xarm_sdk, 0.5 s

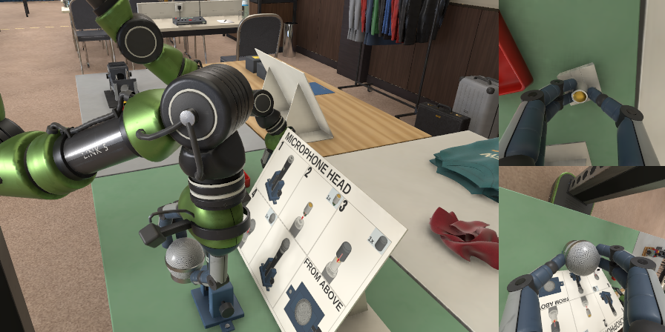R 347 -333 269, -27 47 -84, -40 74 54, 43, tips 0 -32 145, 12 28 145, -12 29 146. L 655 259 39, 0 0 -100, 99 -13 0, 14, tips 0 16 145, 12 -16 146, -12 -16 147. Base. Camera 333 -773 632, 19 86 -46, 98 -21 1
right.set_servo_cartesian([346.6, -332.6, 268.7, 147.3, -0.6, -151.0])
right.set_gripper_position(291)
right.move_thumb(0.0, -31.7, 145.0)
right.move_index(11.5, 28.3, 145.5)
right.move_middle(-11.5, 28.8, 145.8)
left.set_servo_cartesian([654.6, 258.8, 38.7, -180.0, 0.2, 82.3])
left.set_gripper_position(97)
left.move_thumb(0.0, 15.7, 144.9)
left.move_index(11.5, -15.5, 146.1)
left.move_middle(-11.5, -16.1, 146.5)
base.move(0.0, 0.0, 0.0)

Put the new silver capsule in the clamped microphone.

right.set_servo_cartesian([346.7, -332.7, 268.8, 147.2, -0.6, -151.0])
right.set_gripper_position(192)
right.move_thumb(0.0, -3.7, 136.5)
right.move_index(11.5, 6.4, 137.8)
right.move_middle(-11.5, 8.2, 139.7)
left.set_servo_cartesian([654.7, 258.6, 72.2, -180.0, 0.2, 82.3])
left.set_gripper_position(1)
left.move_thumb(0.0, 9.7, 142.9)
left.move_index(11.5, -11.2, 145.0)
left.move_middle(-11.5, -10.7, 145.1)
base.move(0.1, 0.0, 0.0)
